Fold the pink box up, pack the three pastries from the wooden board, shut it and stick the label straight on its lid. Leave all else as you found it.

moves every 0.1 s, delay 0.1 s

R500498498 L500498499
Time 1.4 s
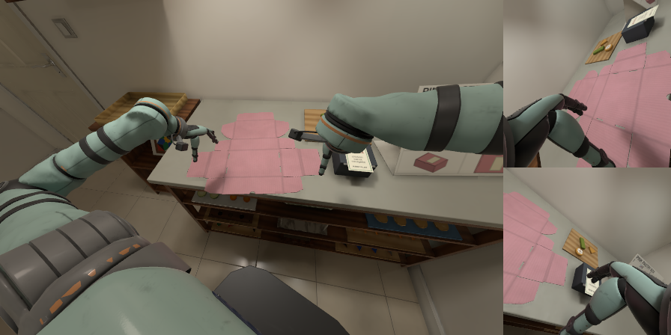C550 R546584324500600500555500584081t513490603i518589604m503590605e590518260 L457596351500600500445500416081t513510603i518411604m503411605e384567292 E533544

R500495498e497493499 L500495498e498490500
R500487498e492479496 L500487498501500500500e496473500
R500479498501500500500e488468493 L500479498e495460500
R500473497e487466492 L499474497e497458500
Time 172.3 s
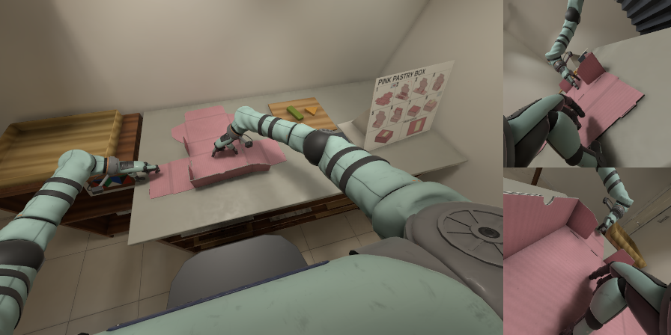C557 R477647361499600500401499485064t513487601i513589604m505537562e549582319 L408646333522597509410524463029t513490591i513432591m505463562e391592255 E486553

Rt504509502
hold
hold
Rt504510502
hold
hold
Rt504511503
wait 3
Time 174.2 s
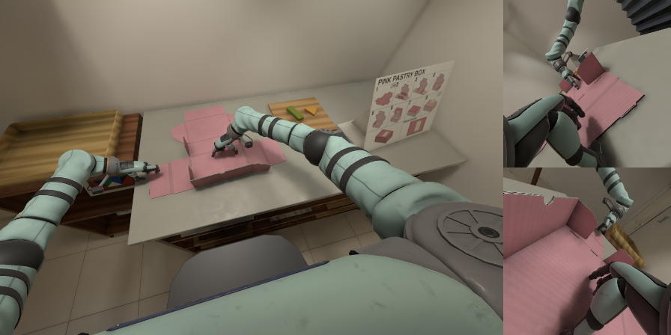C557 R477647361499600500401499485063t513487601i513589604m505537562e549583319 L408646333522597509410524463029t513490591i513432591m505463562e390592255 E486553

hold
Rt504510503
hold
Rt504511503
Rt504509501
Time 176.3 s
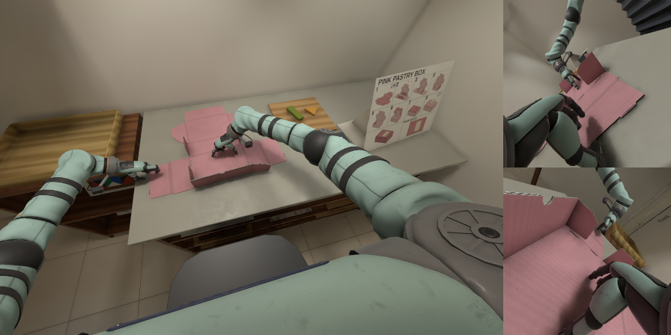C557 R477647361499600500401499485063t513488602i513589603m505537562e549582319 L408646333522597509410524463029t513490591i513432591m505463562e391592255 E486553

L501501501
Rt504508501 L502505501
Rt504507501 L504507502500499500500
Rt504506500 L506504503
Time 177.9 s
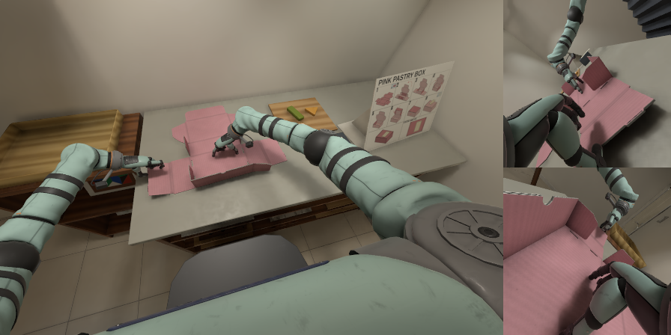C557 R477647361499600500401499485063t513487601i513588604m505537562e550583319 L414641335521597510411523462033t513493592i513432591m505463562e390591254 E486553

L518486507t501492496e498495503
Rt504510502 L514494506
Rt504509501 L509502504
Rt505507501 Lt500498499
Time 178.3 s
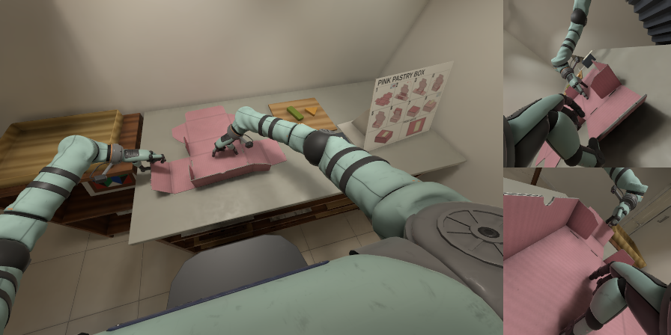C557 R477647361499600500401499485062t512488602i512589603m505537562e550583319 L417634337521597510411523462025t513485589i513432591m505463562e388588255 E486553

Lt500501500
Rt505506501 Lt500503500
Ri502485504 Lt500503501
Rt505506501 Lt501504501
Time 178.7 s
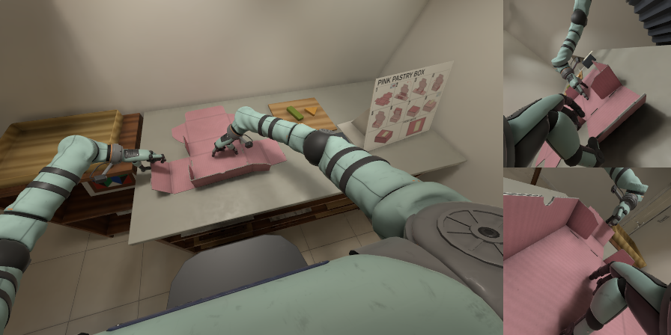C557 R477647361499600500401499485063t512488602i512589603m505537562e549583319 L417634336521597510411523462025t513485589i513432591m505463562e388588255 E486553

hold
Lt501502500
hold
hold
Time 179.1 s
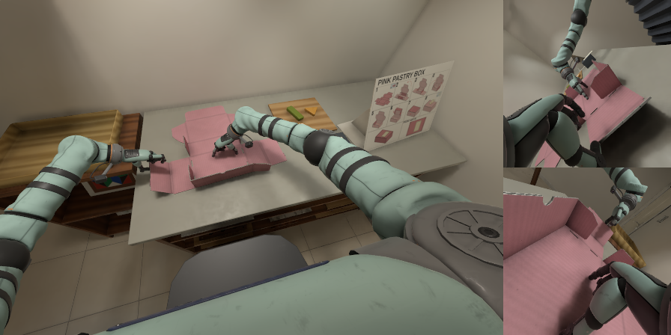C557 R477647361499600500401499486063t513487602i513588604m505537562e550583319 L417634336521597510411523462030t513490591i513432591m505463562e388588255 E486553

hold
Rt504507501
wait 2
Lt501498499
Rt504508502
hold
Rt504509502 Lt501497499
hold
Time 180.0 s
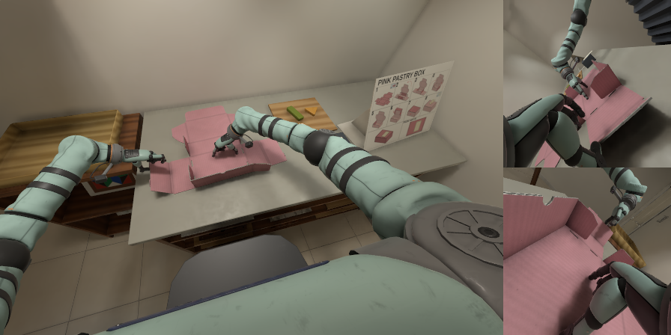C557 R477647361499600500401499486063t513487601i513588604m505537562e550583319 L417634336521597510411523462030t513491591i513432591m505463562e388588255 E486553

hold
hold
Rt505510502
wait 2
Rt504511503
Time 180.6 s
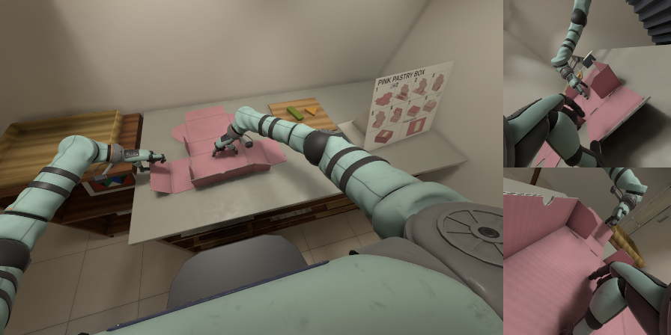C557 R477647361499600500401499486063t513487601i513588604m505537562e550583319 L417634336521597510411523462029t513490590i513432591m505463562e388588255 E486553

hold
hold
hold
hold
Rt504508501
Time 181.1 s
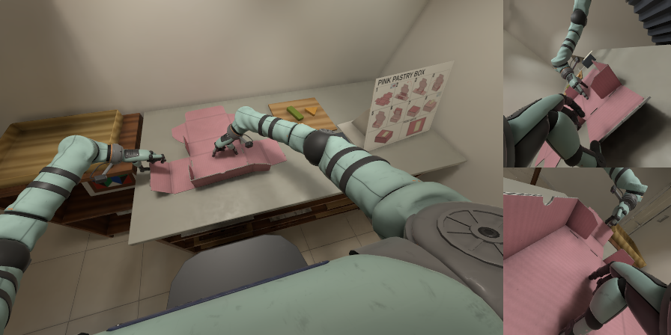C557 R477647361499600500401499486062t513488603i513588604m505537562e550583319 L417634336521597510411523462029t513489590i513432591m505463562e388588255 E486553

Rt504507500i502485503
Rt504506500 Lt501499500
Rt506505500
Rt505506501
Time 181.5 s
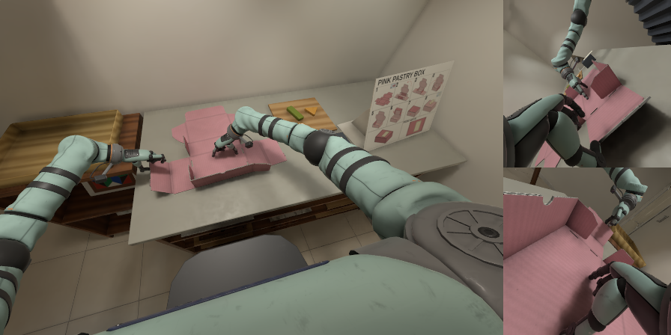C557 R477647361499600500401499486062t512488602i513588604m505537562e550583319 L417634336521597510411523462029t513490591i513432591m505463562e388588255 E486553

hold
Rt505508502
Rt504508502
hold
Rt504509502 Lt500498500
hold
Rt504510502
hold
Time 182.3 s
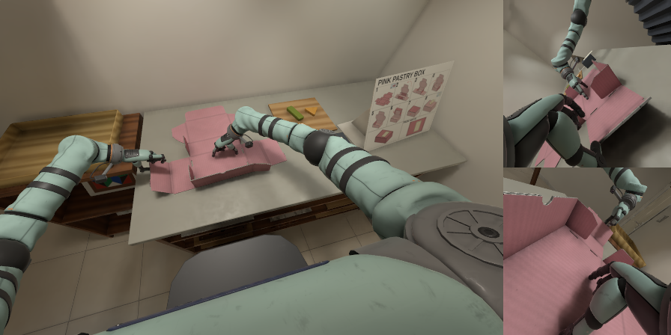C557 R477647361499600500401499486063t513487602i513588604m505537562e550583319 L417634336521597510411523462030t513490591i513432591m505463562e388588255 E486553

hold
Rt504510503 Lt500497499
hold
Ri501486503 Lt501497499
Rt504509501
Rt504508501
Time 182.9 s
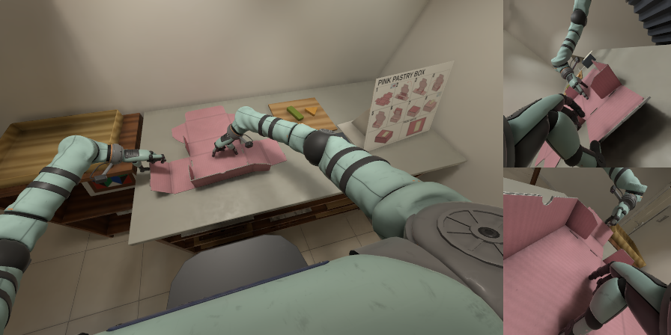C557 R477647361499600500401499486062t513488602i513588604m505537562e550583319 L417634336521597510411523462029t513489590i513432591m505463562e388588255 E486553

Rt504507501 L503506502
Rt506506501 L491512497
Rt505506500 L478519493
L478525494
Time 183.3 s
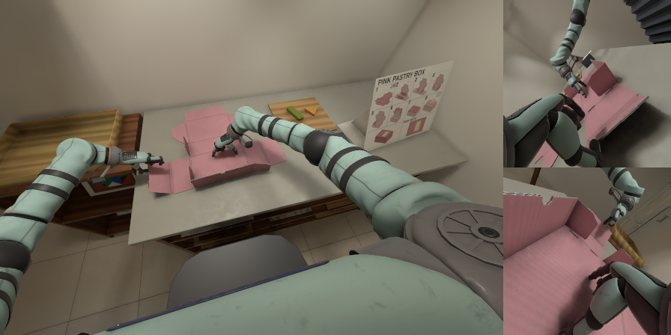C557 R477647361499600500401499486062t513488602i513588604m505537562e549583319 L414637335522597510411524462027t513488590i513432591m505463562e388589254 E486553

Rt504507501 L485528495t500502501
Rt503507502 L494523498t499502501
Rt503508502 L501514501
L507506503
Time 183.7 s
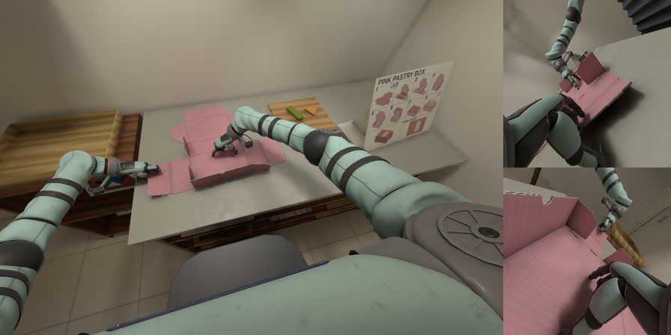C557 R477647361499600500401499486063t513487601i513588604m505537562e549583319 L408647333523597510411525462029t513489591i513432591m505463562e391592255 E486553

R504514498500500500500t503509502 L509501504t500501500
Rt503509502 L510500504t499501500
L510500504
Rt503510503 L509499504t501500500
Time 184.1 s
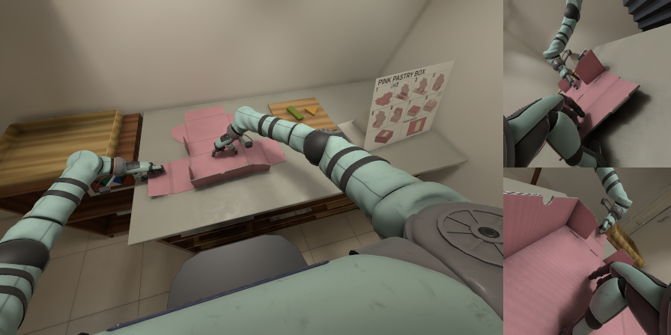C557 R477647361499600500401499485062t513488601i513588604m505537562e549583319 L412648334522597510411524462029t512490591i513432591m505463562e392593255 E486553

L509496504
Ri500486503 L514486505t501500500
Rt503511503 L520476507
L524471509
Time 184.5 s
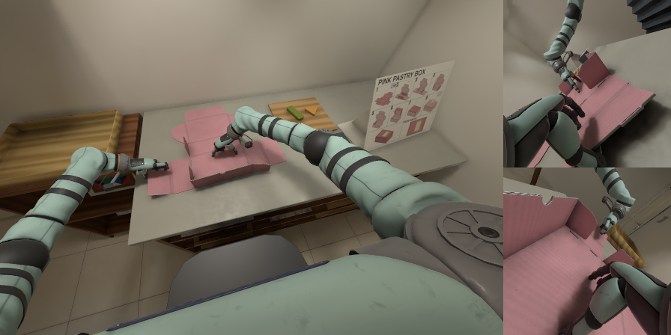C557 R477647360499600500401499485063t513487602i513588604m505537562e550583319 L417644336522597510411524462030t513490591i513432591m505463562e392593255 E486553

Ri501486503 L528471510
Rt504510502 L532471511
L535471513
L538473514t500499499
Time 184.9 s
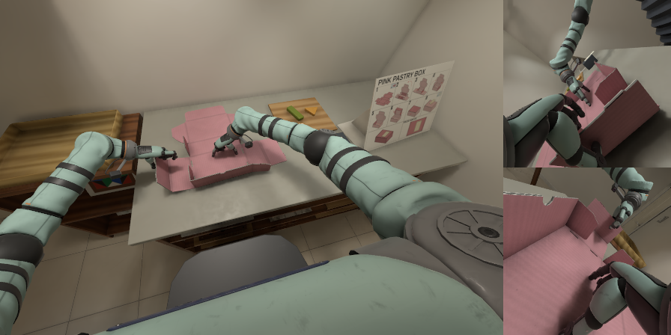C557 R477647361499600500401499485062t513488602i513588604m505537562e550583319 L429631340522597510411524462030t513490591i513432591m505463562e391590257 E486553

L540476515e506491518
Rt504509501 L541483514t499496499
L538489513
L524495509t500496499m501502500
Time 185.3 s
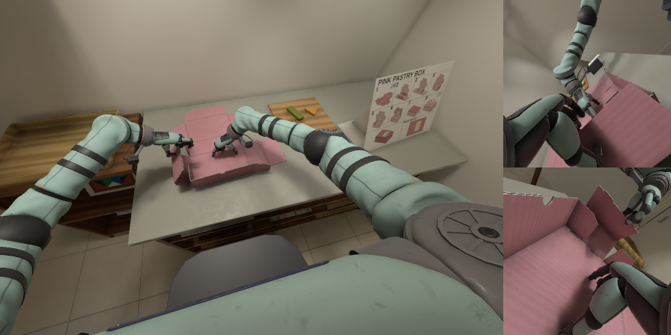C557 R477647361499600500401499485062t513488602i513588604m505537562e550583319 L446622345521597509410523462031t513491591i513432591m505462563e393586265 E486553

Rt504508501 L505497503t500498499m501501500
L484494496
L467488490
Rt503508502 L459485487t500501500m499500500
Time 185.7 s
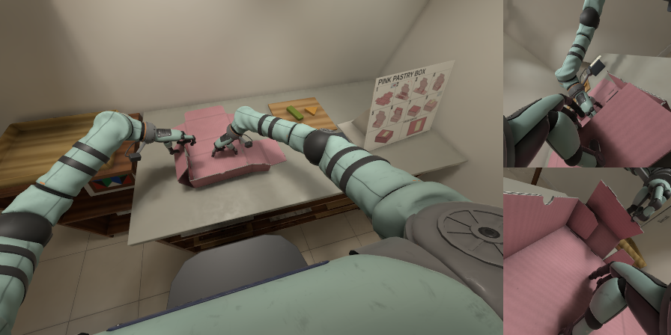C557 R477647360499600500401499485062t514488602i513589604m505537562e549582319 L445619345522597510411524462027t513488590i513432591m506464562e393585266 E486553

L458486487t500502501
L460487487
Rt504509502 L463488489
L478493494
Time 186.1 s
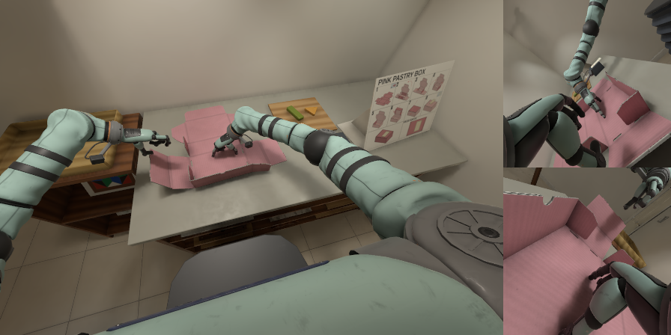C557 R477647360499600500401499485062t513487602i513588604m505537562e550583319 L427613339522597510411524462029t513489591i513432591m505464562e385581258 E486553

Rt504510502 L494498499
L500499501
hold
hold
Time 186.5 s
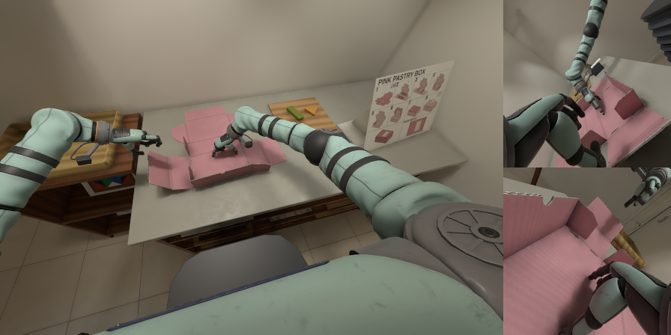C557 R477647360499600500401499485062t513488602i513588604m505537562e549582319 L423612338522597510411524462029t513489591i513432591m505464562e383579256 E486553

hold
Rt503511503
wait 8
Rt503510502
hold
hold
Rt503509502
hold
hold
Rt503508501
hold
hold
hold
hold
hold
Lt501501502i500498503m500500502
Lt501505508i501492510m500498515
Lt501513512i502485513m499482534
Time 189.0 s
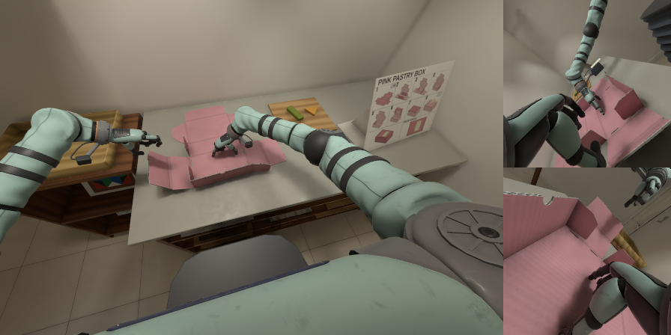C557 R477647360499600500401499485062t513488602i513588604m505537562e550583319 L423612338522597510411524462030t513490591i513431592m505464563e383579256 E486553

Rt503509502 Lt499518509i503484508m499462537
Lt500514504i504489502m499454526
Lt500508501m500468510
Rt504509502 Lt500504500i502498500m500480501
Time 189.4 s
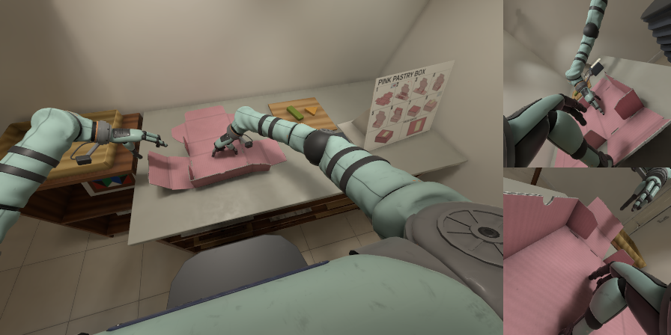C557 R477647360499600500401499485062t513488602i513588604m505537562e550583319 L423612338522597510411524462073t513507603i516413604m504430604e383579256 E486553

Rt504510502
hold
hold
Ri501486503
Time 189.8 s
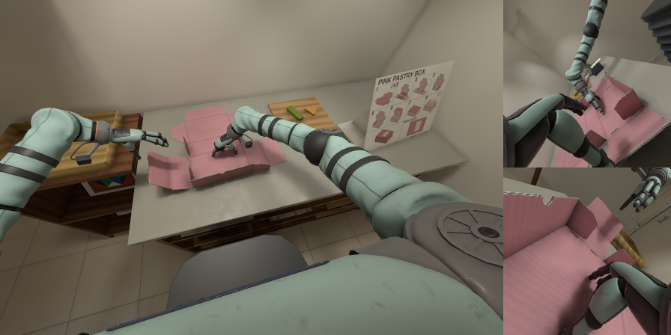C557 R477647360499600500401499485062t513488602i513588604m505537562e550583319 L423612338522597510411524462081t513511603i518410604m503411605e383579256 E486553

hold
hold
Rt503511503
hold
hold
hold
hold
hold
hold
hold
hold
hold
Rt504510502
hold
hold
Rt503509502
hold
hold
Rt503509501
Rt503508501
hold
Rt503509502
hold
hold
hold
hold
hold
hold
hold
hold
hold
hold
hold
Rt503510502
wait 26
Rt503511502
hold
hold
hold
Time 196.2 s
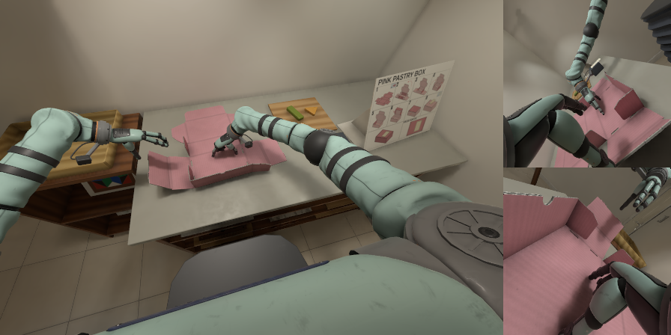C557 R477647361499600500401499485062t513488602i513588604m505537562e549582319 L423612338522597510411524462081t513511603i518410604m503411605e383579256 E486553

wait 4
Rt503511503
hold
hold
hold
Rt504511503
Rt504511502
hold
hold
Rt503509502i501486503
hold
hold
Rt503508501
hold
hold
hold
Rt503507501
hold
hold
hold
Rt503508502
hold
hold
Rt503509502
hold
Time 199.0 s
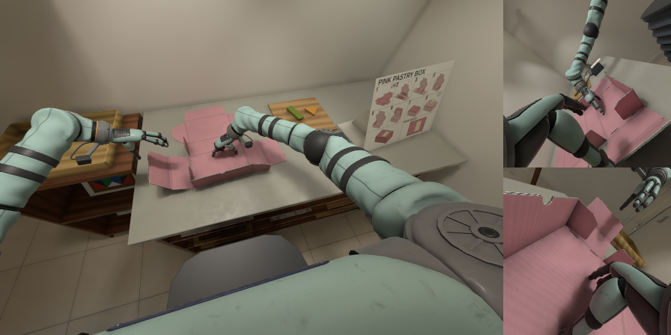C557 R477647361499600500401499485062t513488602i513588604m505537562e550583319 L423612338522597510411524462081t513511603i518410604m503411605e383579256 E486553

hold
hold
hold
hold
Rt503510502
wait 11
Rt504511502
hold
hold
Rt503511503
hold
hold
Rt503510502
Rt503509501
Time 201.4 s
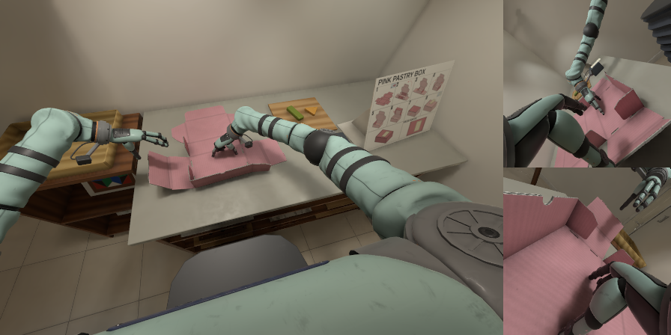C557 R477647361499600500401499485061t513488603i513588604m505537562e549582319 L423612338522597510411524462081t513511603i518410604m503411605e383579256 E486553

Rt503508501
Rt503507500
Rt504506500
Rt504505500
hold
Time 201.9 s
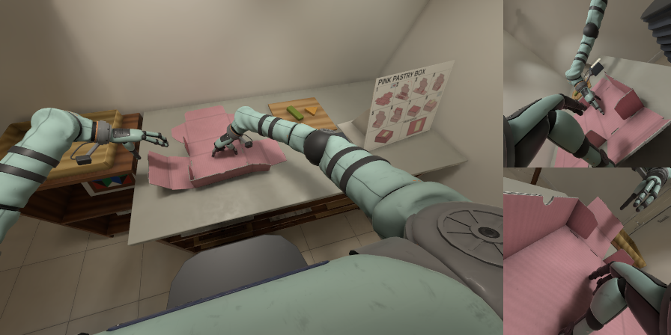C557 R477647361499600500401499485062t513488602i513588604m505537562e550582319 L423612338522597510411524462081t513511603i518410604m503411605e383579256 E486553

hold
Rt503507501
Rt503507502
hold
Rt503508502
Rt503509502i500486503
hold
Rt503509502
Rt504510502
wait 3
Rt503510503
Rt503511503
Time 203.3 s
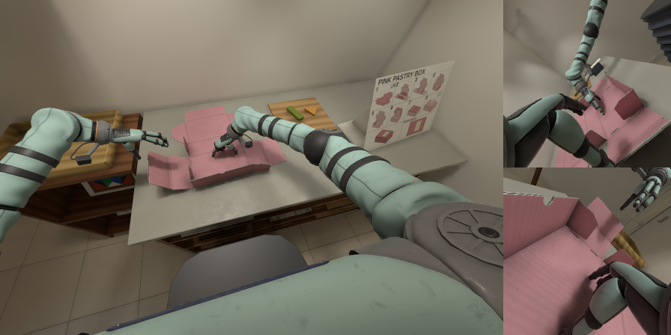C557 R477647360499600500401499485062t513488602i513588604m505537562e549582319 L423612338522597510411524462081t513511603i518410604m503411605e383579256 E486553

Ri501486503
Rt503510502
Rt503509501
Rt503508501
Rt503506500
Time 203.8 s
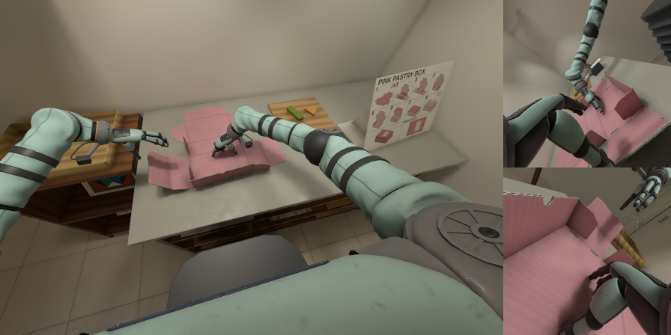C557 R477647361499600500401499485061t513489603i513588604m505537562e549582319 L423612338522597510411524462081t513511603i518410604m503411605e383579256 E486553

Rt504505500
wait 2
Rt503507501
hold
Rt503507502
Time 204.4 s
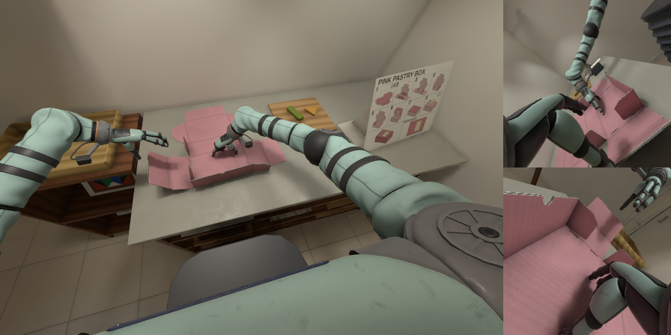C557 R477647360499600500401499485062t513487601i513588604m505537562e550583319 L423612338522597510411524462081t513511603i518410604m503411605e383579256 E486553

hold
Rt503508502
Ri501486503
hold
Rt503509502
hold
hold
hold
hold
hold
Rt503510502
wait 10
Rt503510503
hold
Rt503511503
hold
Rt503510502
hold
hold
hold
Rt503508501
hold
hold
hold
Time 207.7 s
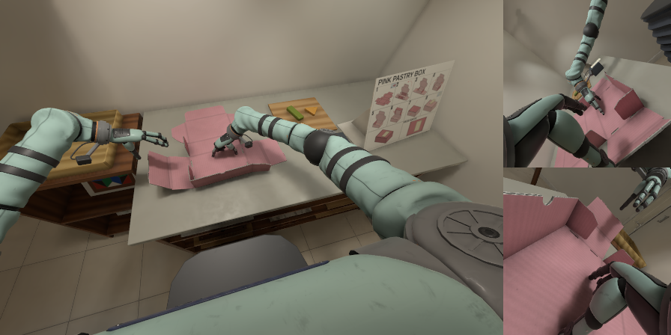C557 R477647361499600500401499485062t513488602i513588604m505537562e549582319 L423612338522597510411524462081t513511603i518410604m503411605e383579256 E486553

hold
Rt503508502
hold
hold
Rt503509502
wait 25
R504503499e504499501
R504489499e511493505
R502470499e516486509
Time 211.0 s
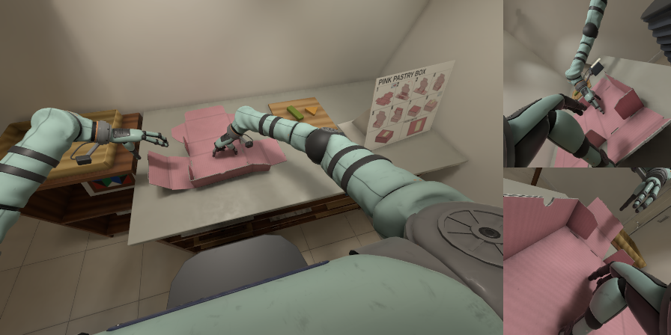C557 R477646360499600500401499485055t515492603i513582605m505537562e551582318 L423612337522597509411524462081t513511603i518410604m503411605e383579255 E486553

R501453498t498498501i500503500e517478511
R502447497t497495500i499512498e514475510
R503449496500501501500t497495499i499512497e513475509 L503498498
R507463494500505502500 L511499503499499502500
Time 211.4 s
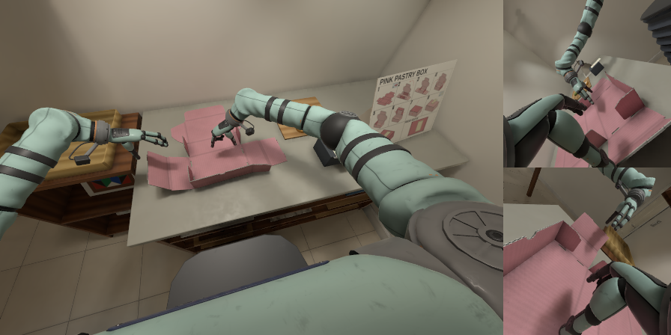C557 R478627359499600501401499486056t514492604i513584606m505537562e559573322 L423611336522597510411524462081t513511603i518410604m503411605e382579254 E486553

R513479491501510502500 L521499510498498504500
R518492488501514503500t500499500 L533498516497498505500
R522500485502516504500i500501500 L542497519496497507500
R522502483502517505500 L546497520497497508500
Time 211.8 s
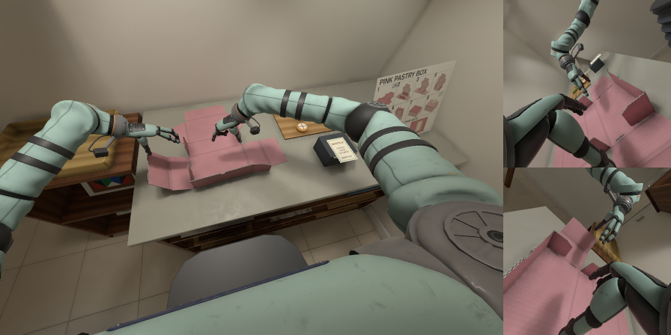C557 R483619355496600504400495503061t513489603i513588604m505537562e572567323 L434611342516599506411517459081t513511603i518410604m503410605e386578260 E486553

R522503482502517505500 L546497520497497508500
R521504481502517505500 L543501519497497507500
R520504482502517504500 L539507516498497506500
R520503483502517504500 L533515513499498504500
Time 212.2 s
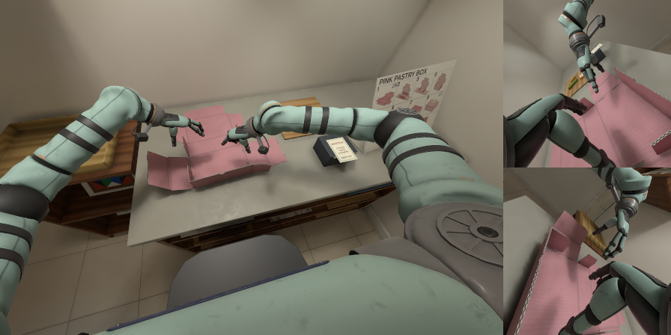C557 R491621348490599509404488526061t513490603i513589604m505537562e587567318 L450611350505600502411506455081t513511603i518410604m503410605e396575275 E486553

R520503483503517504500 L527522510499499502500
R520504483503517504500 L524529507
R520504483503518504500 L521533505
R520503483503518505500 L520534505
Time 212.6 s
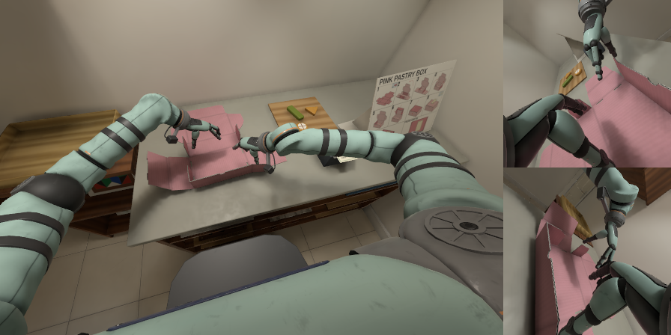C558 R501623340487598517417480552061t513490603i513589604m505537562e598576309 L464623355501600499412501453081t513511603i518410604m503410605e408578282 E486553

R520503483503517505500 L520534505
R520504483502517504500 L519534505
R520505483502518503500 L517532504
R519504483503518504500 L512527502
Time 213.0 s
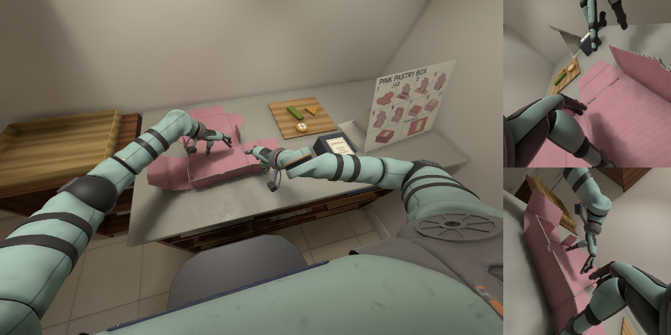C557 R509624334485596523433473569061t513490603i513589604m505537562e605586297 L472637358501600499412501453081t513511603i518410604m503410605e419584284 E486553

R519504483503518504500 L505522500
R519504483503518503500 L501520499
R517504483503517503500 L499517499
R514504487502514502500 L498516497
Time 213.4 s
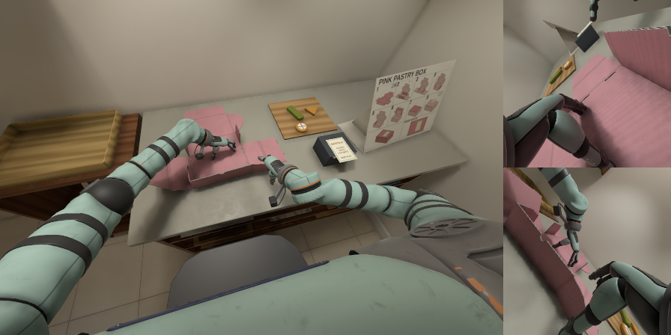C557 R519626327486594532459465584061t513490603i513589604m505537562e608597283 L476646360503600501412503453081t513511603i518410604m504411604e427588285 E486553

R511504493501510502500 L498515498
R506503498501505501500 Lt501498501
Lm501499502
Lt501497501
